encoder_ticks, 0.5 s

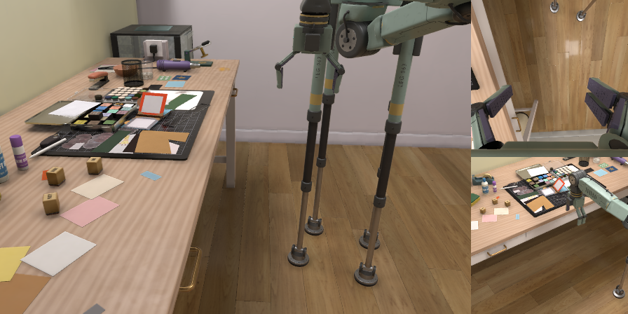R joints -57 110 72 122 -117 -93 -84, 590 -67 934, -1 -1 -100, -25 97 -1, 120. Torso joints 589. Camera 1497 137 1192, -83 -36 -43, -40 92 0
1403,3302,2867,3437,711,989,1094,120,589

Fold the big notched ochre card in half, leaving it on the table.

1585,3279,2936,3363,763,1019,757,120,589
